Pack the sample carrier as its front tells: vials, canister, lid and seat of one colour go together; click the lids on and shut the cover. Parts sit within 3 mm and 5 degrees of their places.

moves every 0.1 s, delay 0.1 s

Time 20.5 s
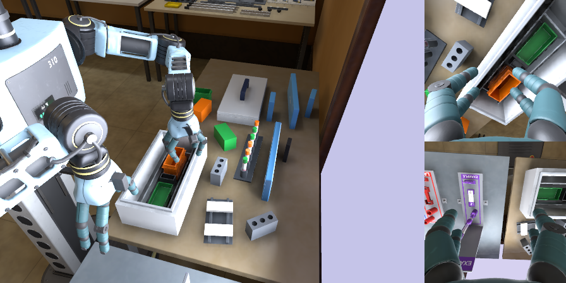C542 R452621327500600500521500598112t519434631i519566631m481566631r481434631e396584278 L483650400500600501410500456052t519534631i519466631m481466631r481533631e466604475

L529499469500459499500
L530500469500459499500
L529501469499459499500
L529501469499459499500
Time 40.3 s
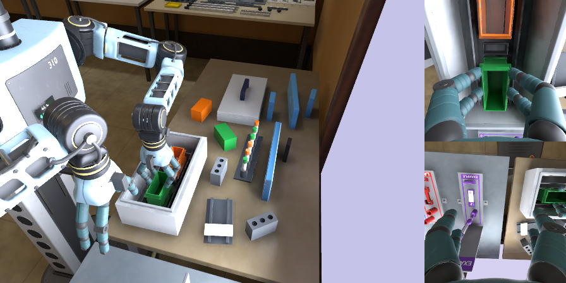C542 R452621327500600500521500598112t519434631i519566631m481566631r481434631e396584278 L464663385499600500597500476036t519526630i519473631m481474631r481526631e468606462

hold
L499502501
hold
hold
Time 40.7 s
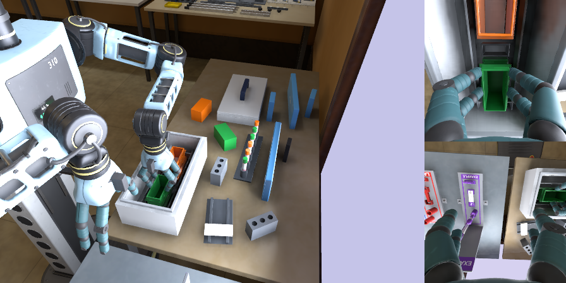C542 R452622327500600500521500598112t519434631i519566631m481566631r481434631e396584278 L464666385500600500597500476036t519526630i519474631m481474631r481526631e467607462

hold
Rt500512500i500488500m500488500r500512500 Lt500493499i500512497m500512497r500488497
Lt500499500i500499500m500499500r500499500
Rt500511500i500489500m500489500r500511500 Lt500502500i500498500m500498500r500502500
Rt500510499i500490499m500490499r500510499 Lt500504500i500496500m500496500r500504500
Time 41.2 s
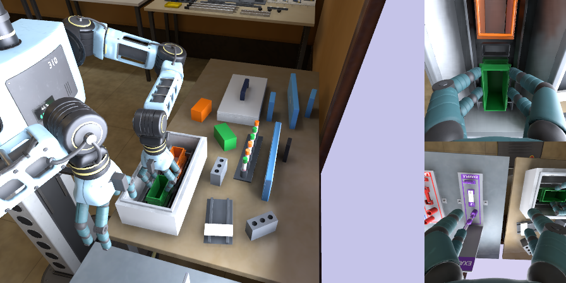C542 R452622327500600500521500598095t519445631i519556632m481556632r481444632e396584278 L464666385500600500597500476039t519527631i519472631m481472631r481527631e467607462

Rt500511500i500490500m500490500r500510500 Lt500507500i500495500m500495500r500507500
Rt500511500i500489500m500489500r500511500 Lt500506500i500495500m500495500
Rt500512500i500489500m500489500r500511500
Rt500512500i500489500m500489500r500511500 Lt500501500i500498500m500498500
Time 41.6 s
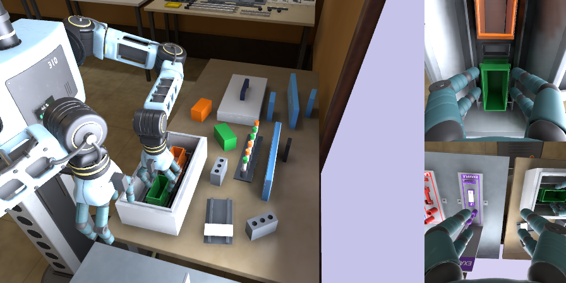C542 R452622327500600500521500598072t519457631i519545631m481545631r481455631e396584278 L464666385500600500597500476050t519533631i519467631m481467631r481533631e467607462

Rt500510500i500489500m500489500r500511500
Rt500505500i500495500m500495500r500505500
Rt500503500i500495500m500495500r500505500
Rt500502499i500497499m500497499r500503499
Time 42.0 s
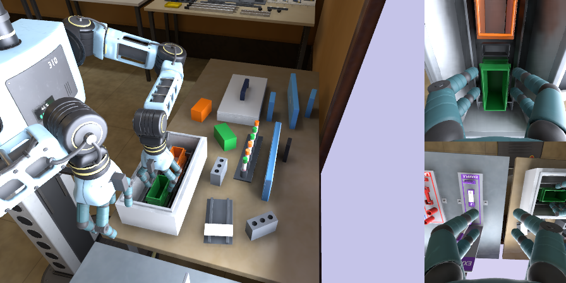C542 R452622327500600500521500598051t519468631i519535631m481535631r481465631e396584278 L464666385500600500597500476051t519534631i519466631m481466631r481534631e467607462

Rt500509498i500486497m500486497r500514497
Rt500504499i500494499m500494499r500506499
Rt500499500i500500501m500500501r500500501
Rt500495501i500504501m500504501r500496501
L500495501
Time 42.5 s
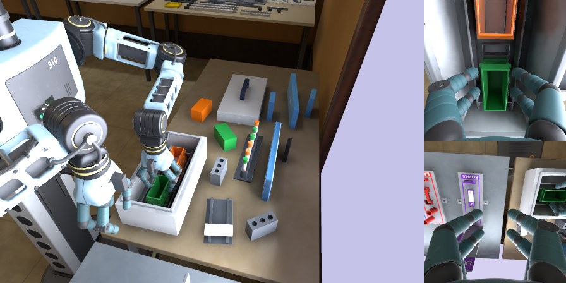C542 R452622327500600500521500598038t519473630i519527630m481527630r481473630e396584278 L464666385500600500597500476051t519534631i519466631m481466631r481534631e467607462

L499488501
R503499504i500501500m500501500r500499500 L500475502
R511499508 L502460504
R525499515500499500500 L506448510
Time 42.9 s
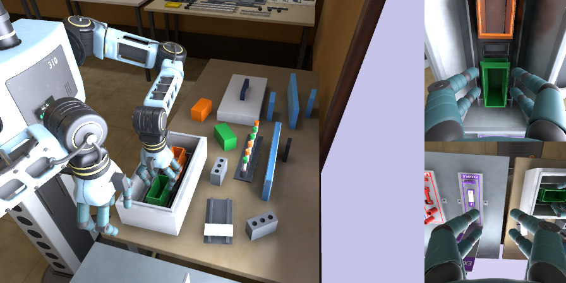C542 R453621327500600500521500598045t519469631i519531631m481531631r481469631e396584278 L464663385500600499597500476051t519534631i519466631m481466631r481534631e468606462

R541500523500498500500 L511441517
R554500530500497500500 L518443528
R561500534500496499500 L526450539
R564500535500495499500 L532462548
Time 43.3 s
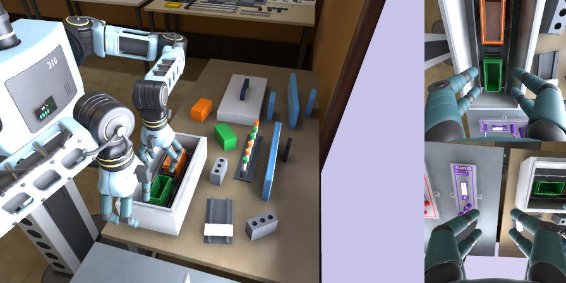C542 R464622332499600500519500598046t519469631i519531631m481531631r481469631e408585283 L467645389500600499597500476051t519534631i519466631m481466631r481534631e469598466

R565502536500495499500e554495545 L536475554
R564508535500495498500 L538485558
R562517534499495498500 L540494559
R557529531499495498500 L540499559
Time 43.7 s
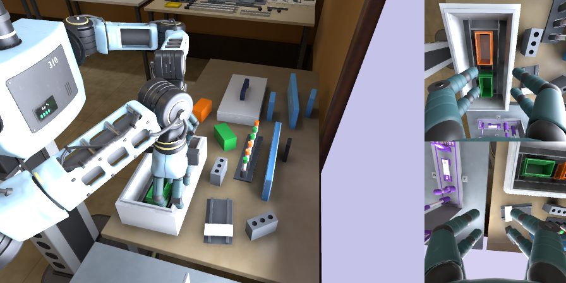C542 R484622343498600501514500599046t519469631i519531631m481531631r481469631e426584297 L478636405500600499597500476051t519534631i519466631m481466631r481534631e467593480

R549542527499495498500 L540503559
R538553521500496498500 L535506552
R527562515500496498500 L526509539
R517560508500496498500 L516509525
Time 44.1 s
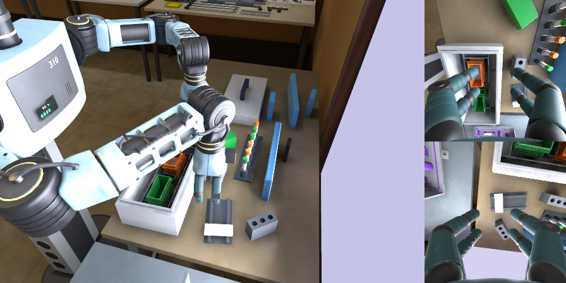C542 R501634352498600500509500600046t519469631i519531631m481531631r481469631e437587312 L491636424499600499597501476051t519534631i519466631m481466631r481534631e461593493

R509551504e504520513
R503535501 L502503505
R500520500
hold
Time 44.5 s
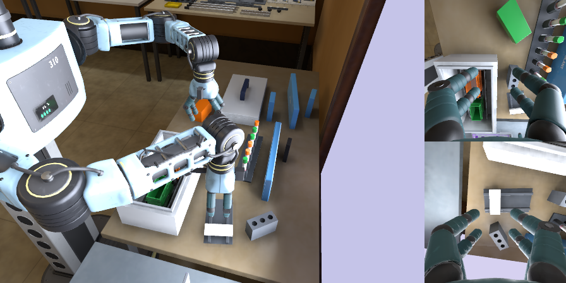C542 R506651355499600500506500600046t519469631i519531631m481531631r481469631e439594317 L496639430499600499597500476051t519534631i519466631m481466631r481534631e459593497

hold
hold
hold
hold
hold
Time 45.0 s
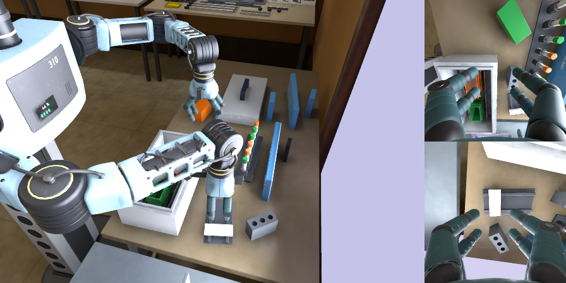C542 R506653355500600500506500600046t519469631i519531631m481531631r481469631e439595317 L496639430500600500597500476051t519534631i519466631m481466631r481534631e459593497

R499499499 L499499498
R499498499 L498499498
L498499498
hold
hold
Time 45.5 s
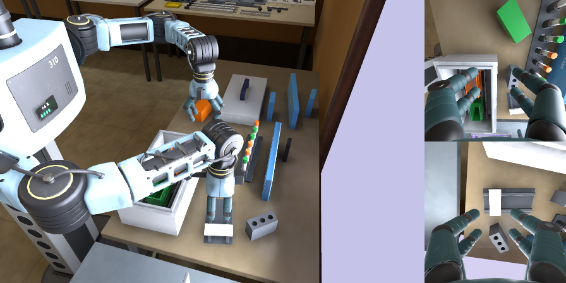C542 R506653355500600500506500600046t519469631i519531631m481531631r481469631e439595317 L495639430500600500597500476051t519534631i519466631m481466631r481534631e459593497

hold
R498505499
R498511499
R498523498
R499534499
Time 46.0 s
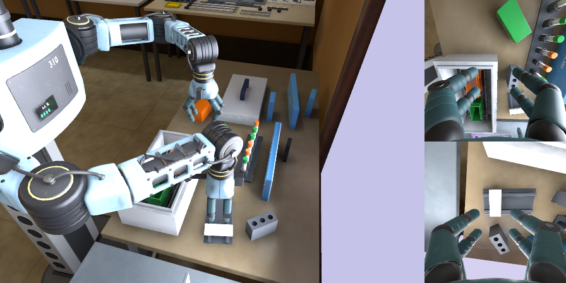C542 R506655354500600500506500600046t519469631i519531631m481531631r481469631e439595317 L495639430500600500597500476051t519534631i519466631m481466631r481534631e459593497

R499544499
R499548500
R498546499
R498541500
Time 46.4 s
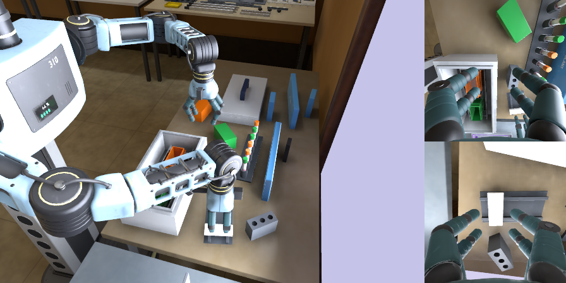C542 R506669354500600500506500600046t519469631i519531631m481531631r481469631e439601319 L495639430500600500597500476051t519534631i519466631m481466631r481534631e459593497

R498531499
R498522500
R498513499
hold
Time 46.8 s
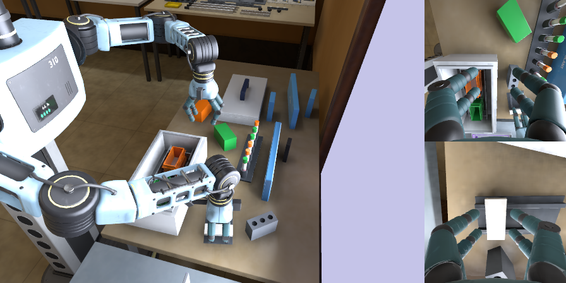C542 R506679354500600500506500600046t519469631i519531631m481531631r481469631e438606322 L495639430500600500597500476051t519534631i519466631m481466631r481534631e459593497

hold
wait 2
R499502500t500512500i500488500m500488500r500512500
hold
Rt500499500i500488500m500488500r500512500
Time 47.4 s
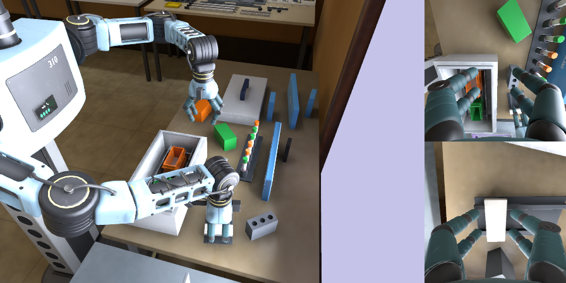C542 R506679354500600500506500600045t519469631i519530631m481530631r481470631e438607322 L495639430500600499597500476051t519534631i519466631m481466631r481534631e459593497

Rt500502499i500500499m500500499r500500499
Rt500505498i500497498m500496498r500504498
Rt500507499i500496498m500495498r500507498
Rt500509499i500492498m500491498r500511498
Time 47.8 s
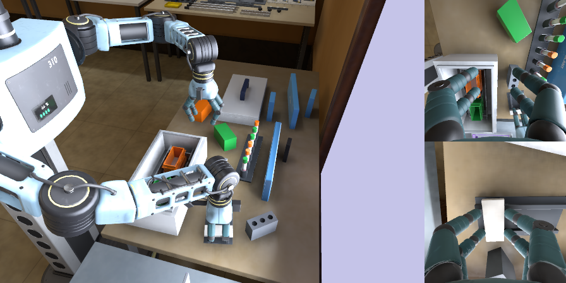C542 R506679354500600500505500600033t519472631i519522630m481522630r481476631e438607322 L495639430500600500597500476051t519534631i519466631m481466631r481534631e459593496

R499500500t500507499i500491498m500490498r500512497
R499493500t500507499i500490498m500489497r500513497
R498483500501497501500t500506498i500490497e502490496
R496465501500489500500e501483489
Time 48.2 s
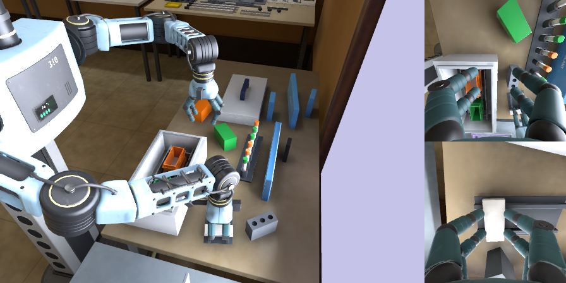C542 R506679354500600500505500600028t519476631i519521630m481522630r481477631e438607322 L495639430500600500597500476051t519534631i519466631m481466631r481534631e459593497

R491450503500479500500m500488496e501475484
R484442508500469500500
R476442512500462501500
R467449518500459501500
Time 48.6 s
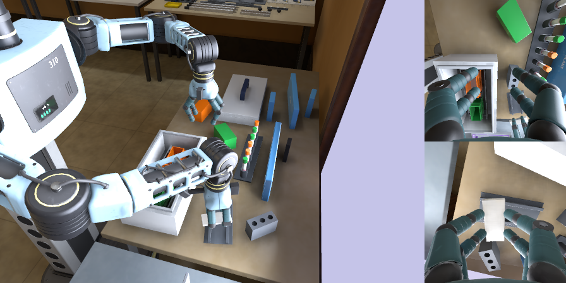C542 R504664356500600500482500598028t519476630i519521630m481521630r481477631e438600317 L495639430500600499597500476051t519534631i519466631m481466631r481534631e459593497

R458459524500457501500
R451471528500457501500
R446481531500457501500
R443490532500457501500e495497491
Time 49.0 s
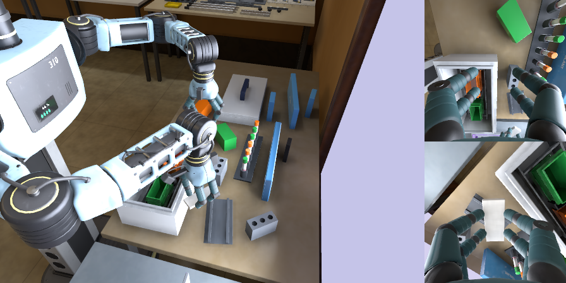C542 R491651363501600500440501580028t519476630i519521630m481521630r481477631e436595311 L495639430500600499597500476051t519534631i519466631m481466631r481534631e459594497

R442497533500457501500e496498493
R441502534500458501500
R444505533500461501500
R453508527501471501500
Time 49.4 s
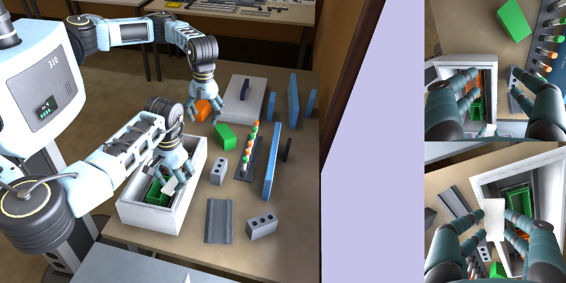C542 R474650374501600499410501545028t519476630i519521630m481521630r481477631e435594308 L495639430500600500597500476051t519534631i519466631m481466631r481534631e459593497

R465511519501482501500
R479509511501491501500
hold
hold
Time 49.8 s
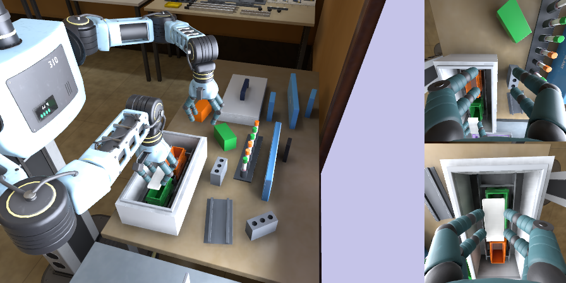C542 R463653380501600500403501525028t519476630i519521630m481521630r481477631e435596309 L495639430500600500597500476051t519534631i519466631m481466631r481534631e459593496

hold
hold
hold
R498505500
R497511501500501500500
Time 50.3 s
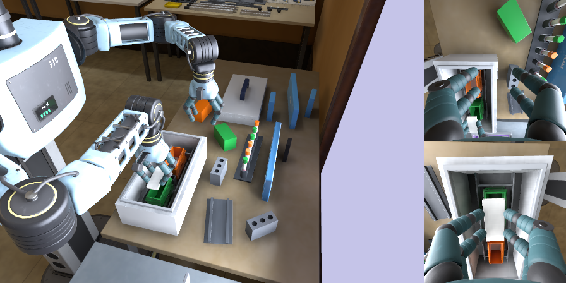C542 R463653380500600500403500524028t519476630i519521630m481521630r481477631e435596309 L495639430500600500597500476051t519534631i519466631m481466631r481534631e459593497

R497519501499502500500
R498523501
R499522500
R499517500500501499500
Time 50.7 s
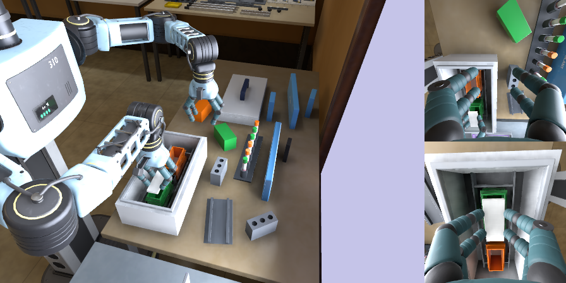C542 R462659381500600499403500526028t519476630i519521630m481521630r481477631e435598310 L495639430500600500597500476051t519534631i519466631m481466631r481534631e459593497

R499510500
hold
hold
hold
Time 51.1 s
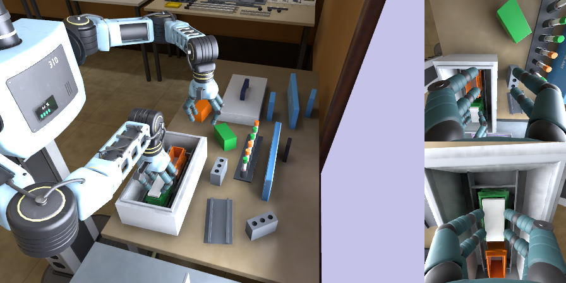C542 R462663381500600499404501527028t519476630i519521630m481521630r481477631e435600310 L495639430500600500597500476051t519534631i519466631m481466631r481534631e459593497

R498500499
hold
Rt500504499i500492497m500491497r500509497
Rt500501500i500497499m500497499r500503499
Rt500499500i500501500m500501500r500499500
Rt500497500i500503500m500503500r500497500
Rt500497500i500504500m500504500r500497500
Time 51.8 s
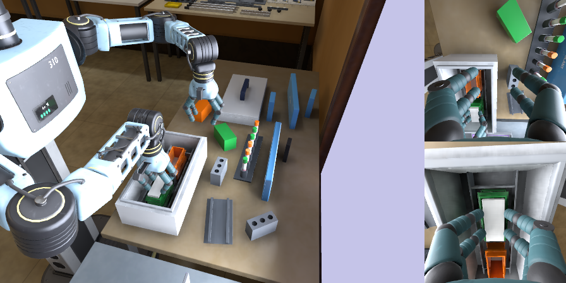C542 R462663381501600499404501527030t519475630i519521630m481522630r481476631e435601310 L495639430500600500597500476051t519534631i519466631m481466631r481534631e459593497

Rm500503500
Rt500499500i500504500m500504500r500497500
Ri500504500
Rt500499501i500504501
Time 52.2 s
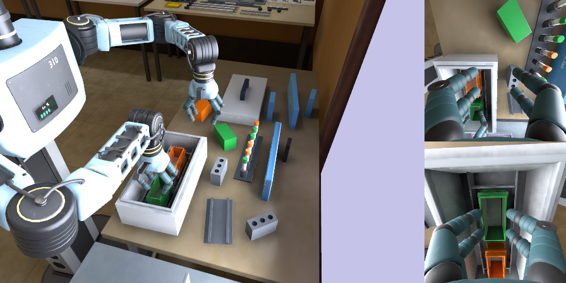C542 R462663381501600499404501527036t519472630i519525630m481526630r481473631e435601310 L495639430500600500597500476051t519534631i519466631m481466631r481534631e459593497

Rm500502501
hold
Rr500499500
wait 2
R499492500 L503503494t500498500i500504500m500504500r500496500
R499482500 L507508488t500493499i500511498m500511498r500489498
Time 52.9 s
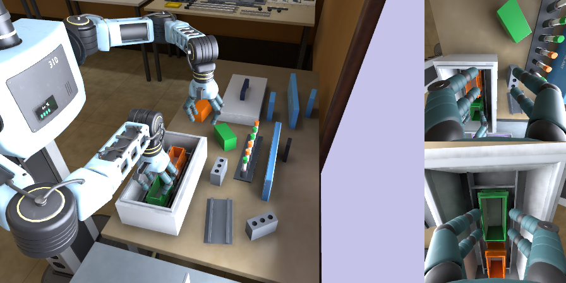C542 R462663381501600499404501527041t519471631i519529631m481529631r481471631e435601310 L495639430500600500597500476051t519534631i519466631m481466631r481534631e459593497

R499465498 L515516476501502500500t500497500i500505500m500505500r500495500
R499450495e501475494 L521524467501504499500t500501500i500499500m500499500r500501500
R498441487 L525529460501505499500t500503501i500495501m500495501
R497439478 L526530458500505499500
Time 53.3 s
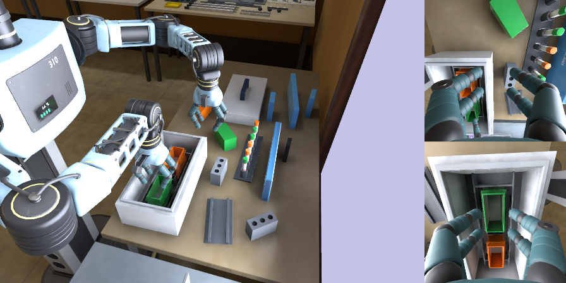C542 R462654381501600499404501527041t519471631i519529631m481529631r481471631e435597309 L500643424499600500597501474042t519530630i519472630m481472630r481528630e463595490

R495452463501500501500 L522525464500504499500
R493470451 L516519472500503499500
R493488452 L509511483
R493500462
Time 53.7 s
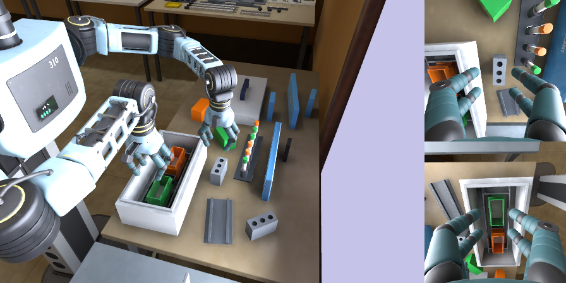C542 R461638371501600500404501527041t519471631i519529631m481529631r481471631e430589301 L507652412499600501595501469048t519532631i519468631m481468631r481531631e467598477

R495504477
hold
hold
hold
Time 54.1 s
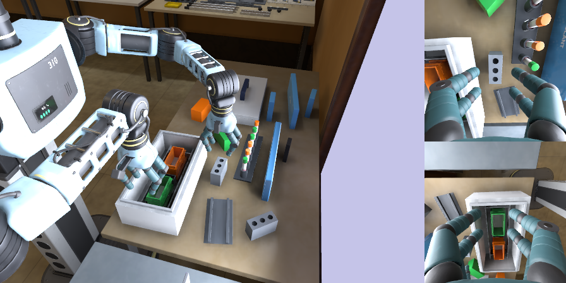C542 R460638361500600501404500527041t519471631i519529631m481529631r481471631e423590294 L508653410500600501595501469048t519532631i519468631m481468631r481531631e468599474

hold
hold
L500504500
L501511500500501499500
L503523500499501499500
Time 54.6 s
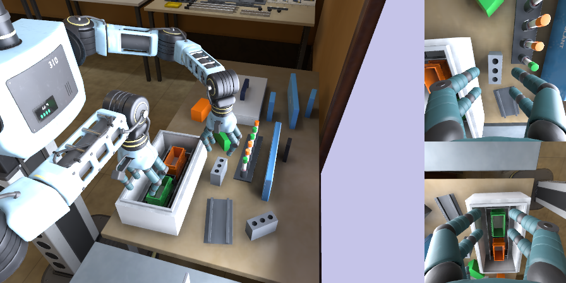C542 R460638361500600500404500527041t519471631i519529631m481529631r481471631e423590294 L509653410500600501595500469048t519532631i519468631m481468631r481531631e468599474

L503534500
L502539500
L501538501
L500531501
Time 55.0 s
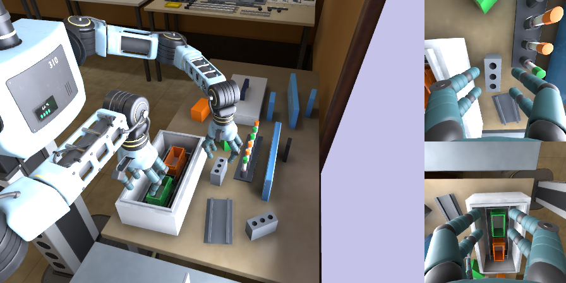C542 R460638361500600500404500527041t519471631i519529631m481529631r481471631e423590294 L510662410500600500595500468048t519532631i519468631m481468631r481531631e467603473

L499522500
L499514500
hold
hold
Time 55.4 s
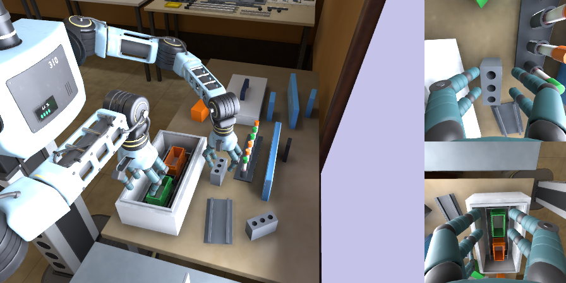C542 R460638361500600500404500527041t519471631i519529631m481529631r481471631e423590294 L510671410500600500595500468048t519532631i519468631m481468631r481531631e466606472

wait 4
L499499501
hold
hold
L496499502t500488500i500512500m500512500r500489500
L494499502500501501500
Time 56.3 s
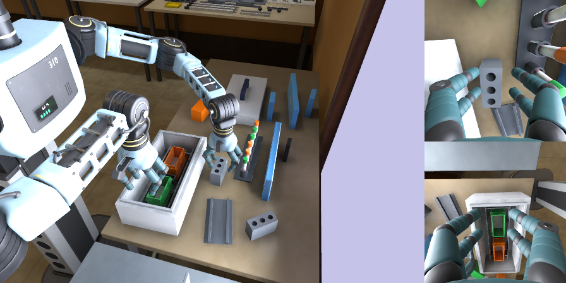C542 R460638361500600500404500527041t519471631i519529631m481529631r481471631e423590294 L510672410501600500595499468048t519532631i519468631m481468631r481531631e466606472

L494499502t500488500i500512500m500512500r500489500
Lt500498499i500503499m500504499r500497500
Lt500493497i500512496m500511496r500490497
Lt500487495i500521492m500521492r500481493
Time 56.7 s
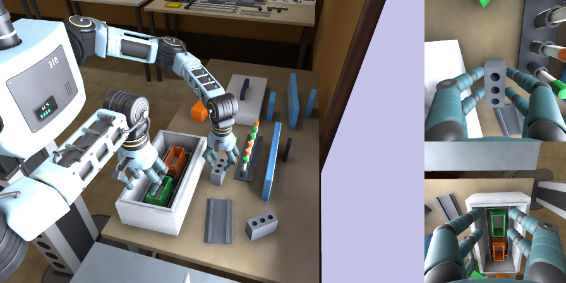C542 R460638361500600500404500527041t519471631i519529631m481529631r481471631e423590294 L509672410500600500595500467031t519523632i519476632m481476632r481523631e466606473

Lt500484494i500524490m500524490r500477490
L499498500m500523491r500477491
L499492500
L498482500
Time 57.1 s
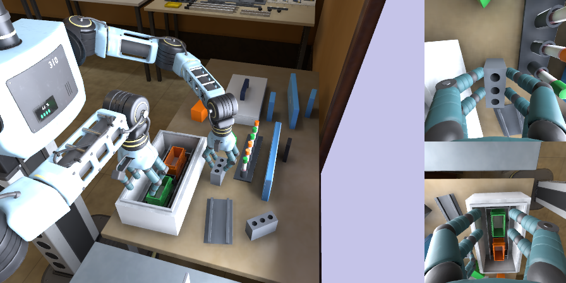C542 R460638361500600500404500527041t519471631i519529631m481529631r481471631e423590294 L509672410500600500594500467028t519522630i519477631m481478631r481522630e466606473

L497466501500499500500
L495451501500498500500
L489440501
L482436501500498500500
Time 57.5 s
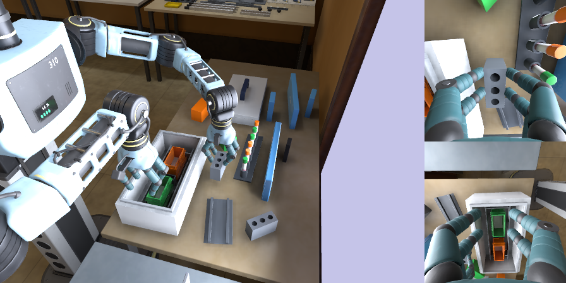C542 R460638361500600500404500527041t519471631i519529631m481529631r481471631e423590294 L508663411500600500595500468028t519522630i519477631m481478631r481522630e467603475

L470440502501497500500
L458448504
L445463504500497501500
L437478505500497501500e494492520
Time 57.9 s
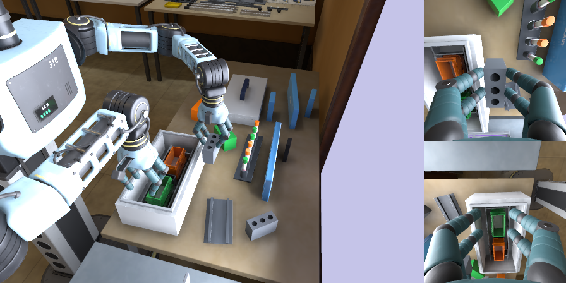C542 R460638361500600500404500527041t519471631i519529631m481529631r481471631e423590294 L501644411501600500596499471028t519522630i519477631m481478631r481522630e467596480

L432492505
L433501505501498501500
L445507504
L461511503
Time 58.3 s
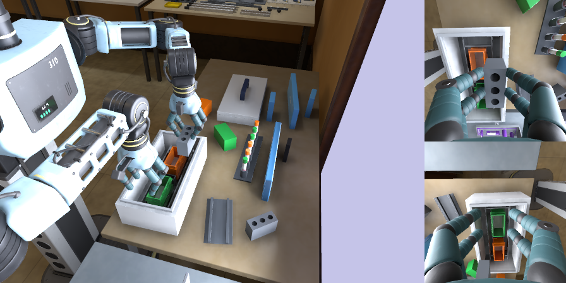C542 R460638361500600500404500527041t519471631i519529631m481529631r481471631e423590294 L481639412501600500596499473028t519522630i519477631m481478631r481522630e464595486

L477509502500499501500
hold
hold
L497501500500500501500
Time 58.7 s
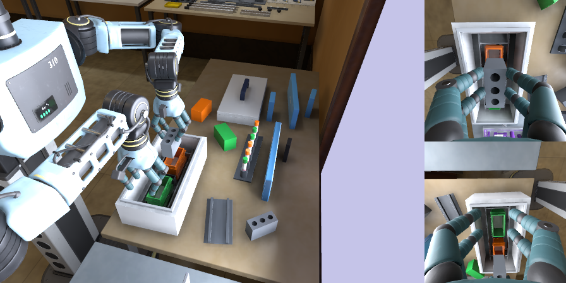C542 R460638361500600500404500527041t519471631i519529631m481529631r481471631e423590294 L471642413501600500597499474028t519522630i519477631m481478631r481522630e463596488

L498500500
hold
L499500501
L500505503
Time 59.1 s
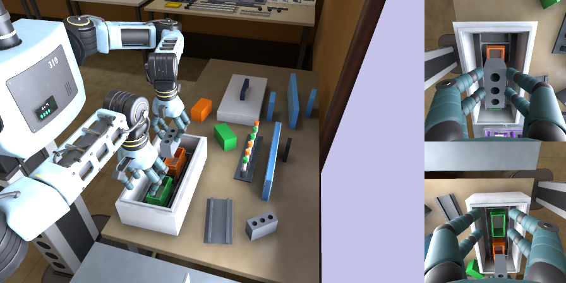C542 R460638361500600500404500527041t519471631i519529631m481529631r481471631e423590294 L471642413500600500597500474028t519522630i519477631m481478631r481522630e463597488

L501512506499500500500
L501521508
L501527508498500500500
L500527506
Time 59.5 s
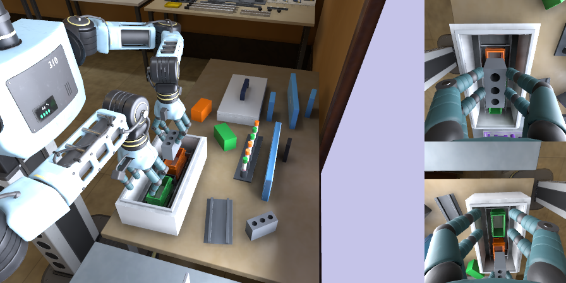C542 R460638361500600500404500527041t519471631i519529631m481529631r481471631e423590294 L471647415499600499597500475028t519522630i519477631m481478631r481522630e462598490

L499526503
L499528501
L499531501
L499528501
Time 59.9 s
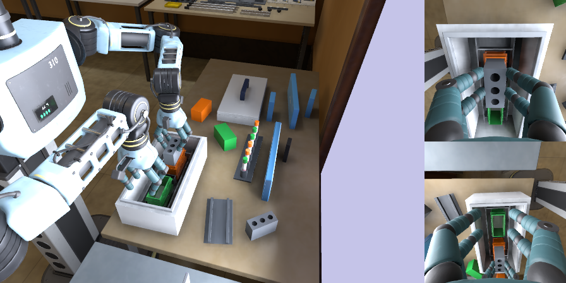C542 R460638361500600500404500527041t519471631i519529631m481529631r481471631e423590294 L471656416499600498597500475028t519522630i519477631m481478631r481522630e460601492

L499522500
L499513500
L499506500
L499502500
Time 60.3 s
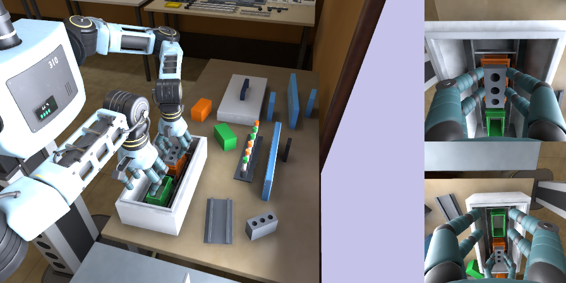C542 R460638361500600500404500527041t519471631i519529631m481529631r481471631e423590294 L471663416499600498597500474028t519522630i519477631m481478631r481522630e460604492

hold
hold
hold
R497499494 Lt500493498i500512496m500512496r500488496
R493499486 Lt500501500i500501500m500501500r500501500
